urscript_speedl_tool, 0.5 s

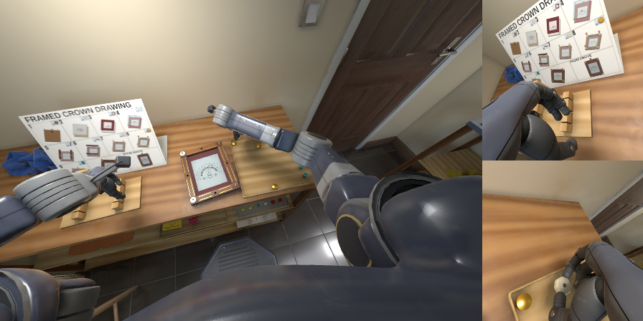R 3 596 528, 0 100 1, 64 0 77, 11, tips 17 28 106, 18 64 108, 6 44 66, -10 42 59, -21 41 53. L -378 467 191, 0 100 0, 68 0 -73, 35, tips 15 -22 124, 24 -71 125, 7 -72 125, -10 -40 66, -21 -39 60. Base. Head -13 57. Camera 1467, 0 84 54, 100 0 0

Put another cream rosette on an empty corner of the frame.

speedl(in_tool([0.118, -0.141, 0.006, 0.00, -0.01, -0.13]), a=5) # right
rq_move(234) # right
set_thumb([0.000, 0.000, 0.000]) # right
set_index([0.000, 0.000, 0.000]) # right
set_middle([0.000, 0.000, 0.000]) # right
set_ring([0.000, 0.000, 0.000]) # right
set_little([0.000, 0.000, 0.000]) # right
speedl(in_tool([-0.001, 0.000, 0.000, 0.00, 0.00, 0.00]), a=5) # left
rq_move(162) # left
set_thumb([0.000, 0.000, 0.000]) # left
set_index([0.000, 0.000, 0.000]) # left
set_middle([0.000, 0.000, 0.000]) # left
set_ring([0.000, 0.000, 0.000]) # left
set_little([0.000, 0.000, 0.000]) # left
set_base([0.000, 0.000, 0.000])
set_head([0.00, 0.00])
